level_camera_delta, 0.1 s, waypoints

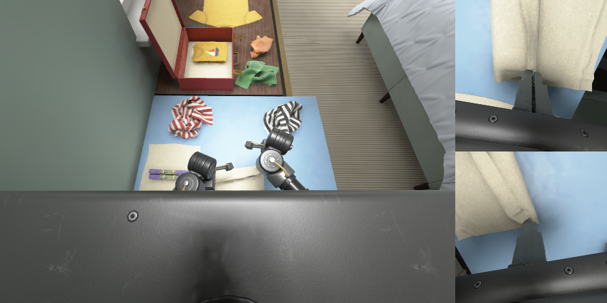R 147 747 276, -9 100 0, 0 0 100, 0. L -64 779 206, 8 100 0, -1 0 -100, 2. Base. Head 0 66. Camera 1617, 0 91 41, 100 0 0

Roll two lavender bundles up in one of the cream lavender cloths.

R500500500500500499500 L500499501500500500510 B500500500 E496500
